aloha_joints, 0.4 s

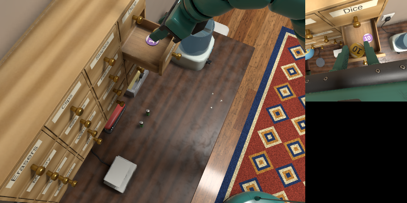R joints 45 33 -30 12 -1 -36 16, 822 -177 625, 53 0 -85, 0 -100 0, 36. Torso joints 882. Camera 672 175 1108, 16 -35 -92, -89 -45 1
[0.784, 0.575, -0.517, 0.201, -0.017, -0.636, 0.274, 0.33, 0.882]

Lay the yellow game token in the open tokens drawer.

[0.721, 0.581, -0.470, 0.165, 0.026, -0.614, 0.263, 0.24, 0.882]
